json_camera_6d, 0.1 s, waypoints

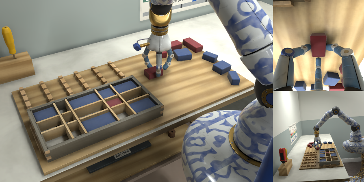R 81 -86 1090, 1 80 60, 2 -60 80, 47, tips 0 -32 147, 27 16 147, -26 15 147. Base. Camera 1427, 0 -80 -60
{"arm": {"position": [0.081, -0.086, 1.090], "rotation": [-1.000, -0.010, 0.023, 0.025, -0.603, 0.797], "gripper": 0.047, "thumb": [0.000, -0.032, 0.147], "index": [0.027, 0.016, 0.147], "middle": [-0.026, 0.015, 0.147]}, "base": [0.000, 0.000, 0.000]}

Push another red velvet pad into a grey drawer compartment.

{"arm": {"position": [0.081, -0.086, 1.089], "rotation": [-1.000, -0.011, 0.011, 0.015, -0.603, 0.798], "gripper": 0.026, "thumb": [0.000, -0.023, 0.144], "index": [0.015, 0.009, 0.142], "middle": [-0.014, 0.008, 0.142]}, "base": [0.000, 0.000, 0.000]}
